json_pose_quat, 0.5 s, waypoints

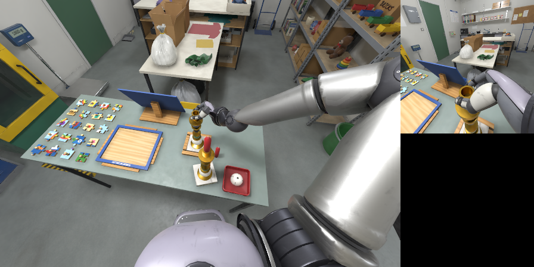R 492 -13 257, 14 78 -61, 98 -19 -1, 9, tips 14 22 104, 14 47 104, 5 40 52, -9 36 47. Base. Head -5 57. Camera 122 -6 679, 55 -5 -84, -9 -100 0
{"arm": {"position": [0.492, -0.013, 0.257], "rotation": [0.286, -0.692, -0.569, -0.340], "gripper": 0.009, "thumb": [0.014, 0.022, 0.104], "index": [0.014, 0.047, 0.104], "middle": [0.005, 0.040, 0.052], "ring": [-0.009, 0.036, 0.047]}, "base": [0.000, 0.000, 0.000], "head": [-0.091, 0.988]}

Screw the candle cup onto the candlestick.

{"arm": {"position": [0.494, -0.016, 0.259], "rotation": [0.274, -0.703, -0.559, -0.343], "gripper": 0.000, "thumb": [0.017, 0.058, 0.086], "index": [0.020, 0.018, 0.085], "middle": [0.005, 0.038, 0.054]}, "head": [-0.089, 0.985]}
